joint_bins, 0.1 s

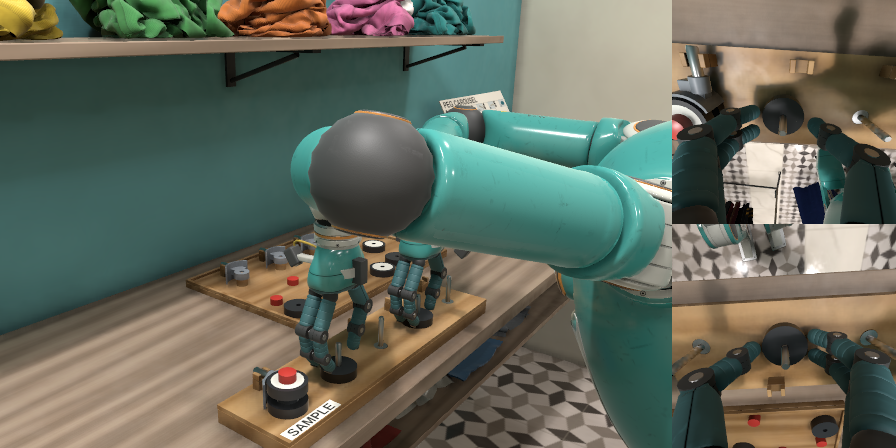R joints 118 32 -74 110 92 -89 24, 374 59 50, 1 2 -100, 17 99 2, 50, tips 0 -34 145, 12 32 147, -12 34 147. L joints 128 89 -98 128 -79 77 -37, 411 255 63, -2 1 -100, -16 -99 -1, 50, tips 0 34 146, 12 -33 147, -12 -33 147. Torso joints 366. Base. Camera 61 909 468, 45 -84 -30, -88 -48 1

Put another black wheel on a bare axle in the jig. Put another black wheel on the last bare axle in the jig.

131 129 131 128 132 125 127 119 128 128 128 128 128 128 128 128 128 132 126 130 124 133 132 137 118 128 128 128 128 128 128 128 128 128 128 128 128 128
